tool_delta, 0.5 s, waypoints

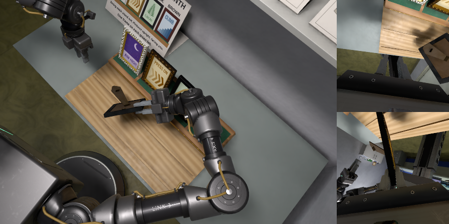R -40 860 313, -86 51 7, 23 50 -83, 15. L -254 859 510, 0 98 -20, 70 -14 -70, 26. Base. Camera 1108, 7 94 33, 100 -8 0

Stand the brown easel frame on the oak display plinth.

R513604370527496564485 L500500500 B500500500
